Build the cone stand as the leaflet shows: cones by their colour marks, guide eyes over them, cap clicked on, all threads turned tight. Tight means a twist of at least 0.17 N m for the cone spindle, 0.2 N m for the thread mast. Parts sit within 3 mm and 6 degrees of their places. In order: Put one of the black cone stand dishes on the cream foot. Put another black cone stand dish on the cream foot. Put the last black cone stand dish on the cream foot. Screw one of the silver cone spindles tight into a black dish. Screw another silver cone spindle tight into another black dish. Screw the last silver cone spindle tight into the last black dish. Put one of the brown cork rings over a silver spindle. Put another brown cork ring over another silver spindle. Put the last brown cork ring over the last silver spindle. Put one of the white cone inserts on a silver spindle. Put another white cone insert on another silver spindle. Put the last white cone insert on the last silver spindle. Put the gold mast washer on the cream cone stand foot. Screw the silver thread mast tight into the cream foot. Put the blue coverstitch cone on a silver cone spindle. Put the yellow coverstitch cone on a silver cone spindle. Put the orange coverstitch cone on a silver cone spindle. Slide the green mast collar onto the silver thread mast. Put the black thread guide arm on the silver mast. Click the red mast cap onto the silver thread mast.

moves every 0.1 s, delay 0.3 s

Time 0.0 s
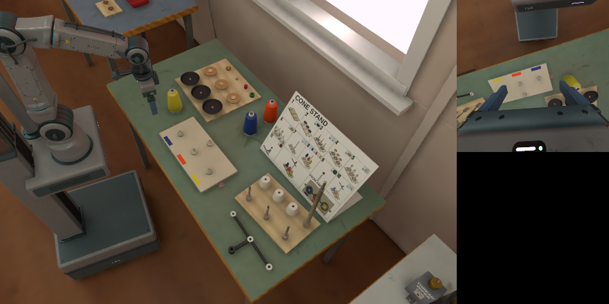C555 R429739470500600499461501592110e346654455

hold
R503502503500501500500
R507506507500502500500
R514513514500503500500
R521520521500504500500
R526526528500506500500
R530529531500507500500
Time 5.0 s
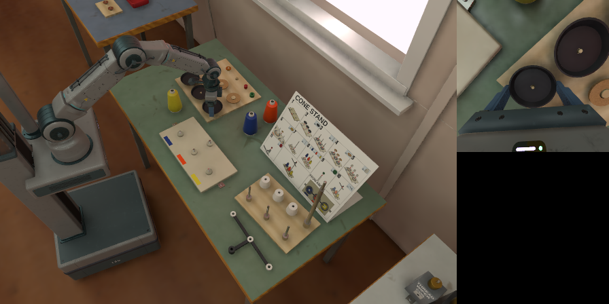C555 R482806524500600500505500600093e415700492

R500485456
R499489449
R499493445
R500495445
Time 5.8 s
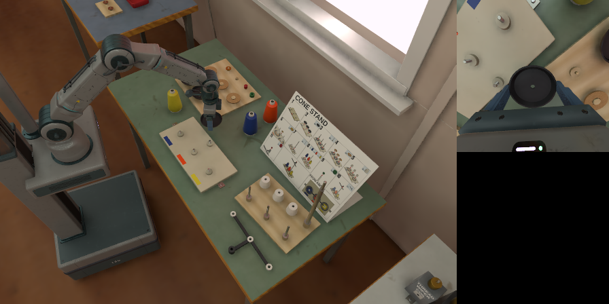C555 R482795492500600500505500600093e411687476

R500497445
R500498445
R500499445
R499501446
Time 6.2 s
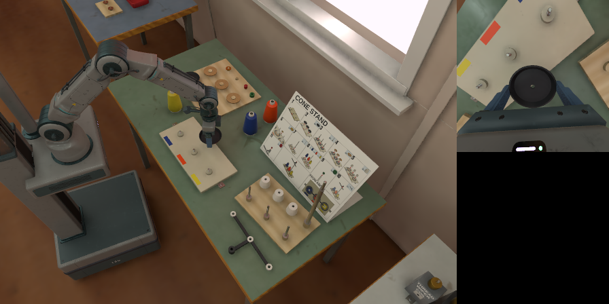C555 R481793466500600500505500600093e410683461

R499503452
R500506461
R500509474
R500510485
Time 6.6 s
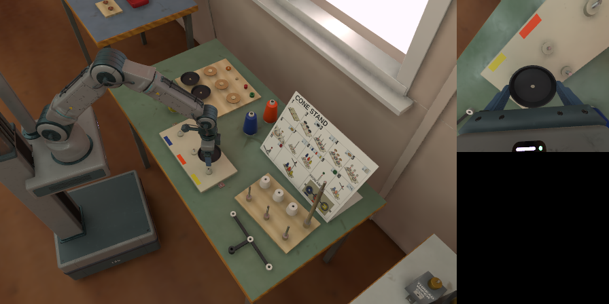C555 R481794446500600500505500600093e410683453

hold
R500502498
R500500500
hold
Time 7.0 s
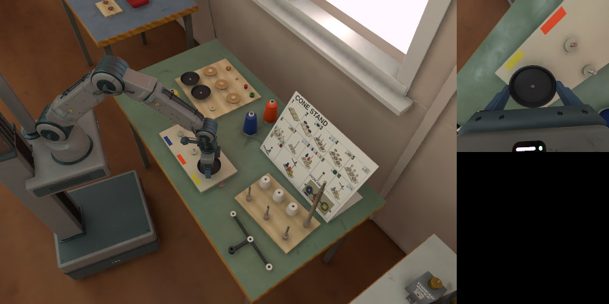C555 R481797436499600500505500600093e412685447

hold
R499502500
R499504500
R498505500
R498505500
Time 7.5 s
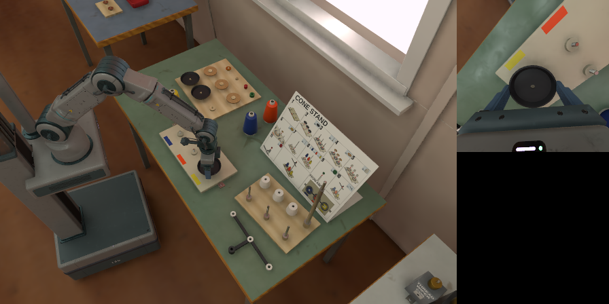C555 R481797436500600500505500600093e412685447

R499505500
R500505500
R500505501
R500504501
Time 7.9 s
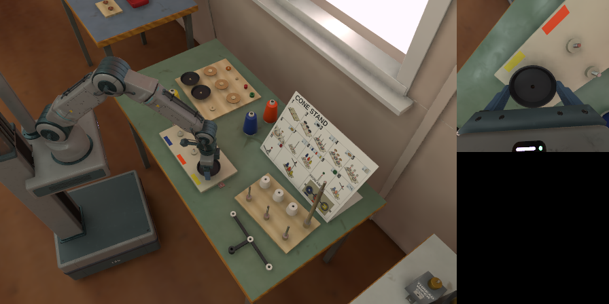C555 R481800436499600500505500600093e413685447

R500505500
R500505500
R500505500
R500505500
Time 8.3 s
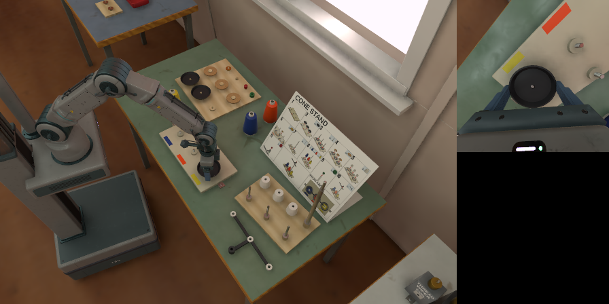C555 R481802436499600500505500600093e414686447

R500505500
R500505500
hold
hold
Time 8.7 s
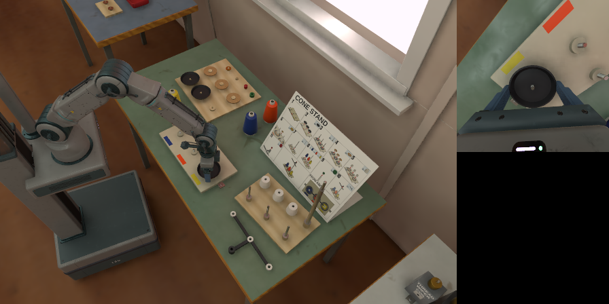C555 R481804436499600500505500600093e414687447

R500501500500500500510
hold
hold
hold
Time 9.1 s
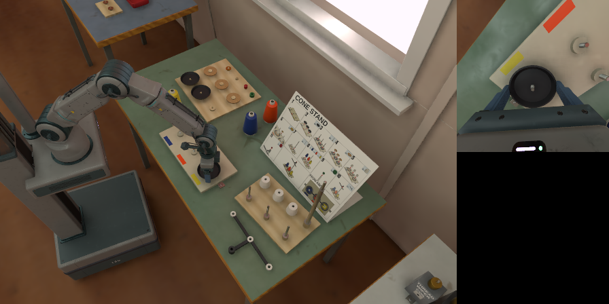C555 R481805436500600500505500600093e415688447

R500498500
R500492500
R499485501
R498482510
R497484522
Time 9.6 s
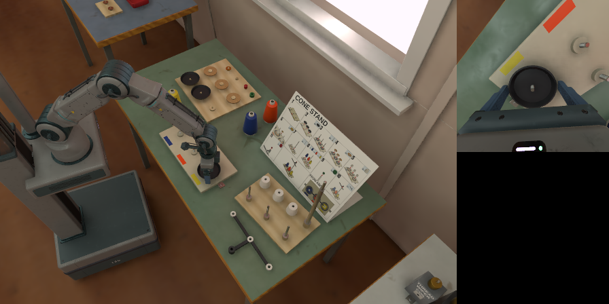C555 R481805436499600500505500600103e415688447

R496486538
R494489549
R493492555
R493495556
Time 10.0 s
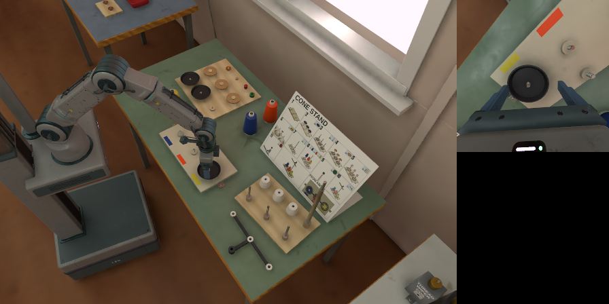C555 R480798441500600500505500600103e412684449

R493496556
R492497556500500500507
R493497556
R493497556
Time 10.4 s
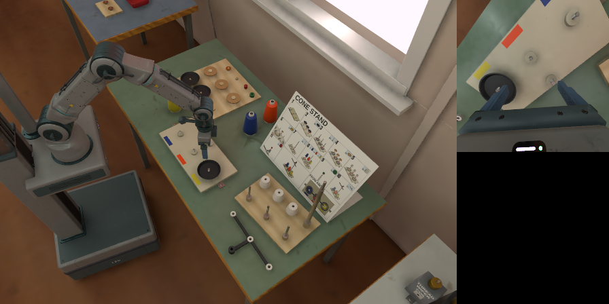C555 R477794465500600500505500600103e408680463

R493497556
R493497557
R493497557
R493497556
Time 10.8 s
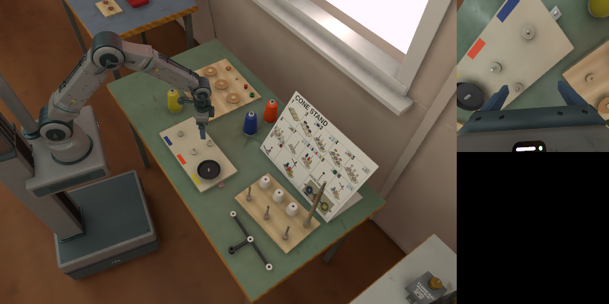C555 R474793486500600500505500600103e406680472

R493497556
R493498556
R493500556
R493501554
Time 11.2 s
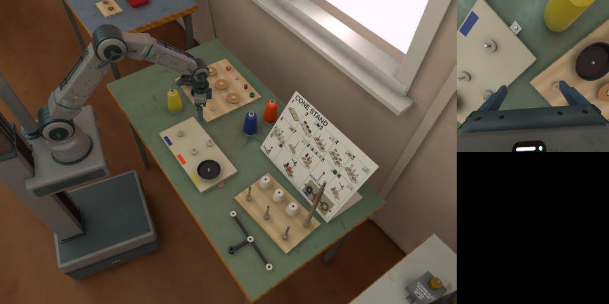C555 R471792510500600499505501600110e404683483

R494504548
R495506540
R497509527
R498510515
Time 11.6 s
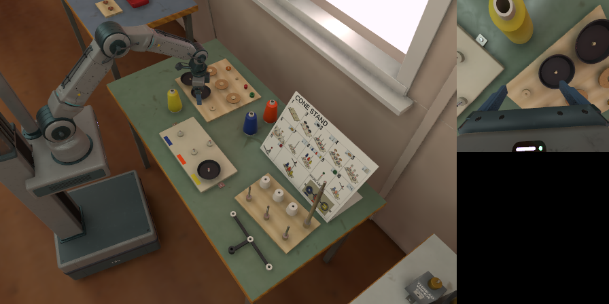C555 R469792534500600499505501600110e403688495

hold
R500502501
R500500500
hold
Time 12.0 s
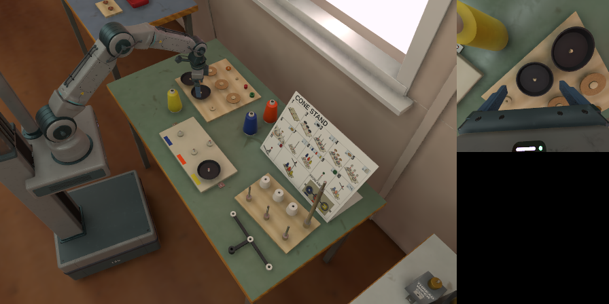C555 R467795546500600499505501600110e404694502

R500501500
R501505500
R501511501
R502517501
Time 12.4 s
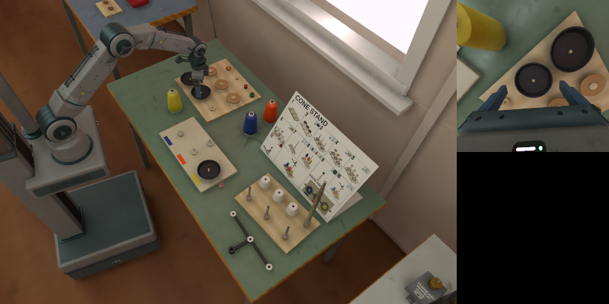C555 R467796547501600500505500600110e404694502

R501519501
R500517500
R500513500
R500506500
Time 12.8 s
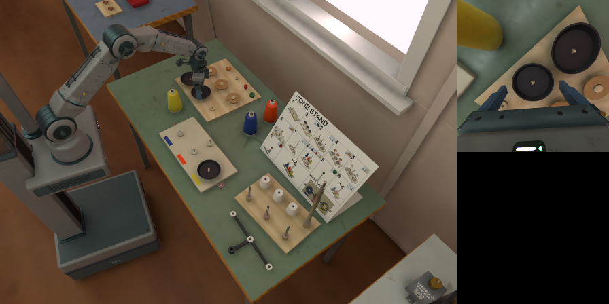C555 R468801547500600500505500600110e405697503

R500502500
hold
R500500500500500501460
R500500500500500501460
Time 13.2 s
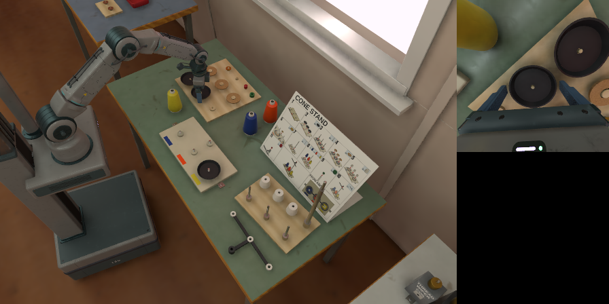C555 R468806547501600500505500600110e407699504

R500500499500500500460
R500500499500500500490
R500500500500500500490
R500500500500500500490
hold
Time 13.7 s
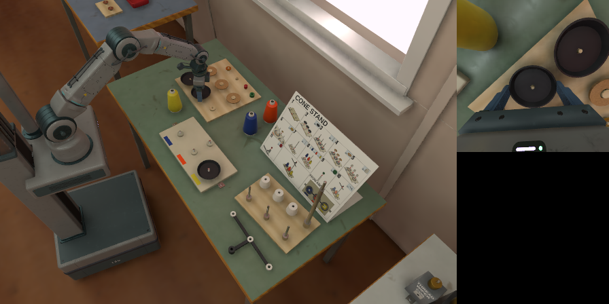C555 R468806547500600500505500600093e407700504

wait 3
R500492500
R500485497
R499480485
R499481471
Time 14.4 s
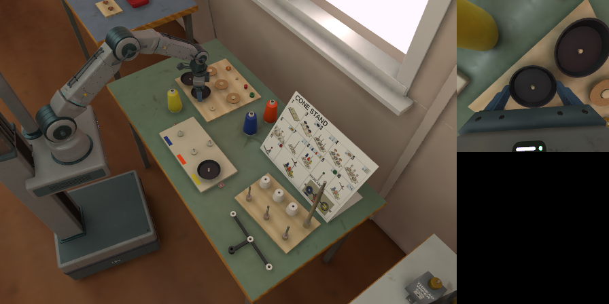C555 R467806547500600500505500600093e407700504

R499484457
R498489450
R497493446500500500500
R497495445
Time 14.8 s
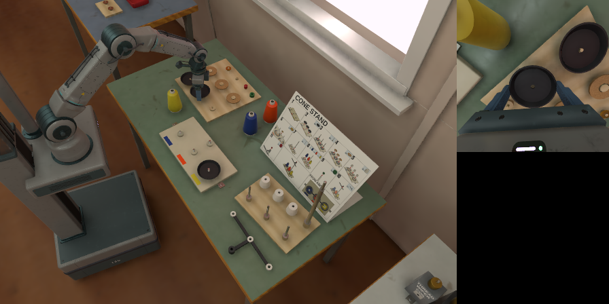C555 R467799541500600500505500600093e405693500

R497496445
R498496445
R498496445
R497497445
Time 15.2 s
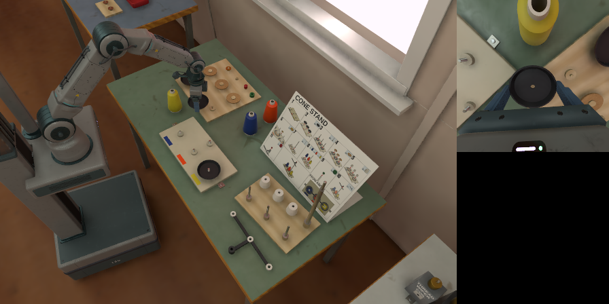C555 R466795516500600500505500600093e402682485

R497497445
R498498445
R498499445
R498501447
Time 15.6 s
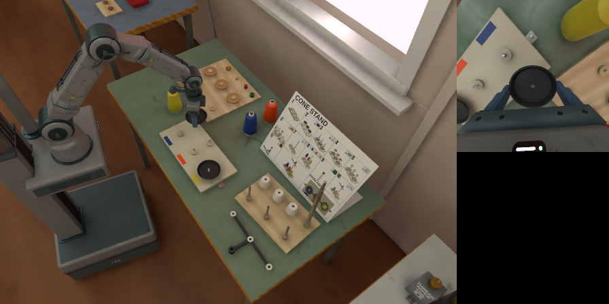C555 R465794496500600500505500600093e401677476

R498503453e500497475
R498506462
R499508474
R499509486
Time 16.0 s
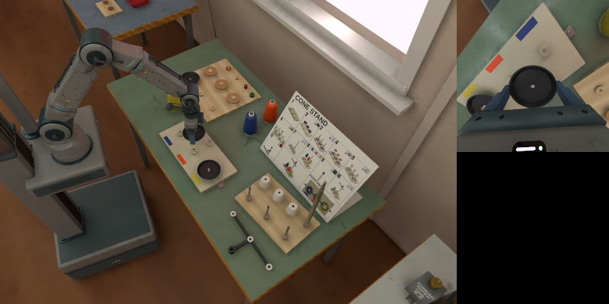C555 R464794470500600500505500600093e400674462

R500506495
R500503499
hold
R500500500500500499500
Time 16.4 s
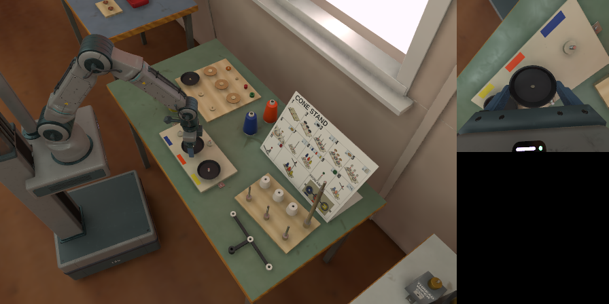C555 R463796461499600500505500600093e402675459

hold
hold
hold
R500502501
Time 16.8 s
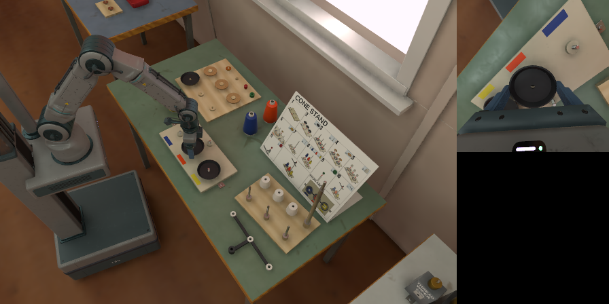C555 R463797460500600500505500600093e402675458

R501504501
R501505501
R501505500
R500505500
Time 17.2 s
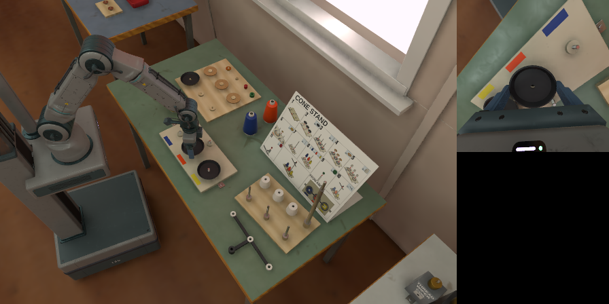C555 R463798460500600500505500600093e402675459

R500505500
R500505500
R500505500
R500505500
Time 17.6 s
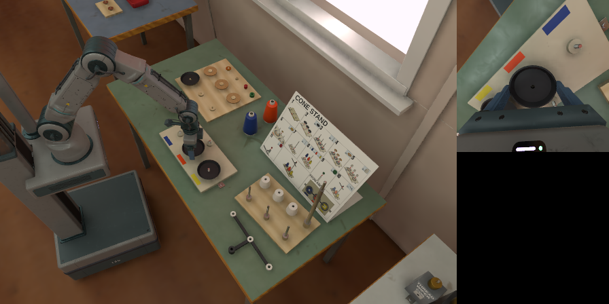C555 R464800460500600500505500600093e403676459

R500505500
R500504500
R500504500
R500505500
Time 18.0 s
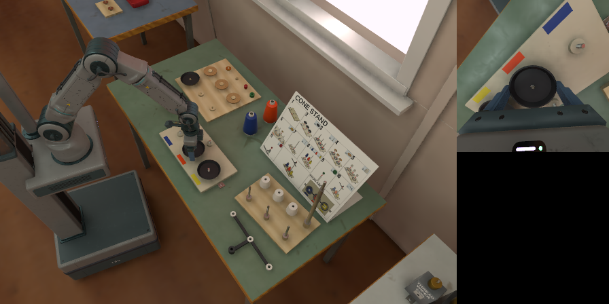C555 R464802461500600500505500600093e405677459

R500505500
hold
hold
R500501500500500500510
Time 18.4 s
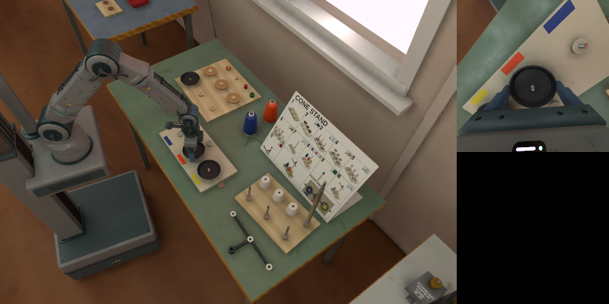C555 R464804461500600500505500600093e406678459

hold
hold
hold
R500498500
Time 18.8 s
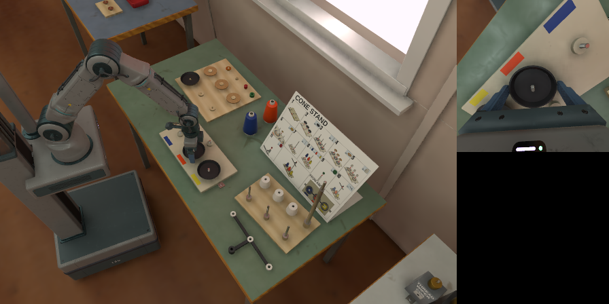C555 R464805461500600500505500600103e406679459

R500492500
R500486501500499500500
R501482508500495500500
R503481517500490500500
R506485530500486500500
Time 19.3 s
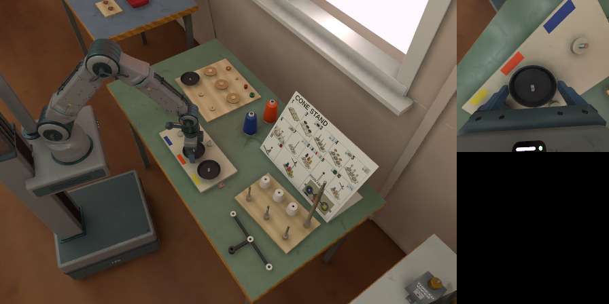C555 R464804461500600500505500600103e406678459

R508489540500483500500
R508494546500482500500
R508496547500482500500
R506497547500482500500
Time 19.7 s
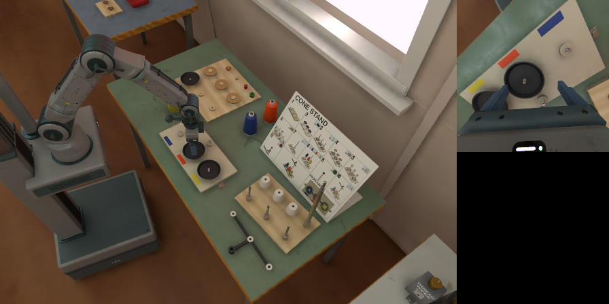C555 R465796467500600500492500600103e402676461

R504498548500482500507
R502498548500481500500
R501498547500481500500
R499497547500482500500
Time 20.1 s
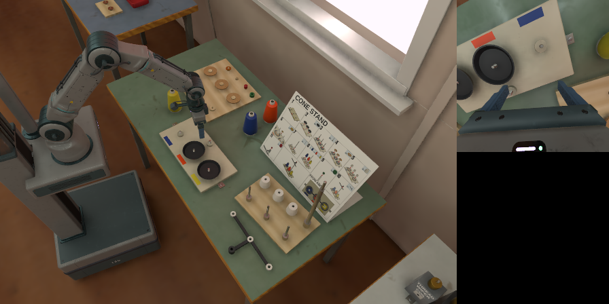C555 R468794487500600500466500594103e404678468

R497497548500482500500
R495498548501481500500
R494498547501482500500
R493497546500482499500
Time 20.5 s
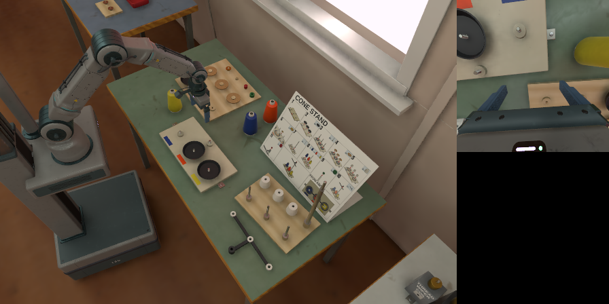C555 R469793507500600500442500581110e406682476

R492497547500482499500
R490498547500482500500
R489497546501482500500
R486497545501481500500
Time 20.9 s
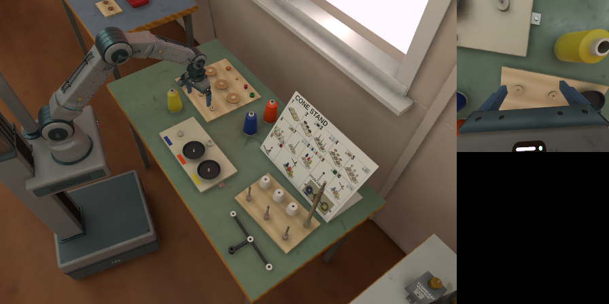C555 R467792527500600500422500563110e407686484

R485497544500481500500
R483499544500482500500
R483501543500483500500
R484504537501485500500
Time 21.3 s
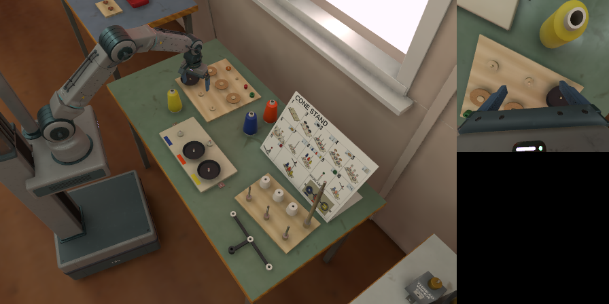C555 R462791547500600500408500539110e407690492

R488508529500487500500
R492510518500490499500
R496511510501494500500
R499507503501497500500
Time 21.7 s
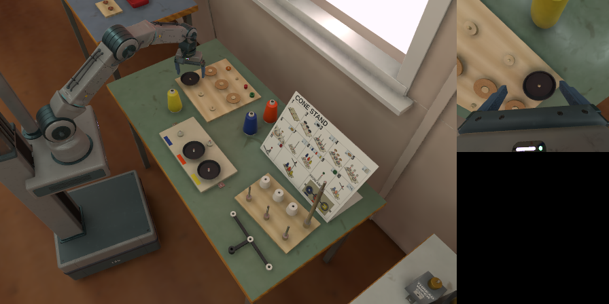C555 R455792565500600500401500515110e406696501

hold
hold
hold
R501505501
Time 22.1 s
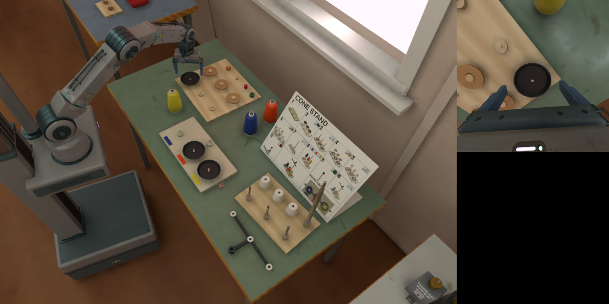C555 R453796570500600500400500505110e406700505

R501511502
R500517502
R500520501
R500519500
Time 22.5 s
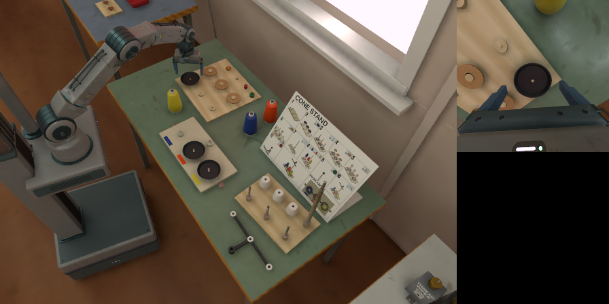C555 R453796570500600500400500505110e407700505

R500514500
hold
R500502500
hold
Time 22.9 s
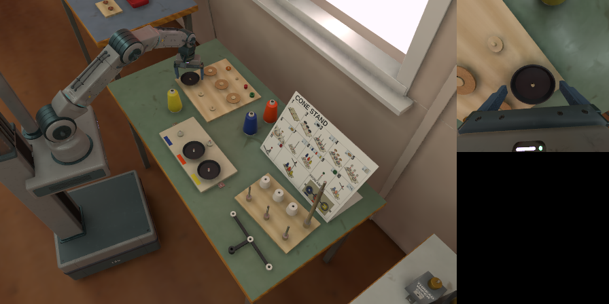C555 R453805571500600500400500505110e408705507

R500500500500500500460
R500500500500500500460
R500500500500500500460
R500499500500500500490
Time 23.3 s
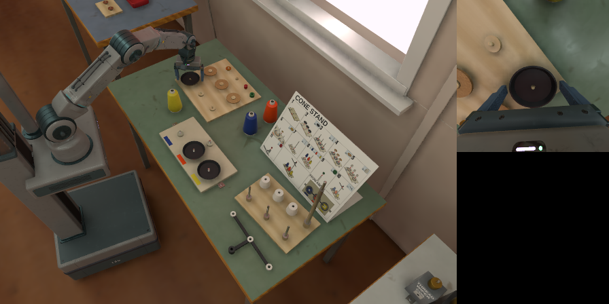C555 R453806571500600500400500505110e408705507

R500499500500500500490
R500499500500500500490
R500500500
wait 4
R500492500500498500500
R501484498500496500500
R508478487500496500500
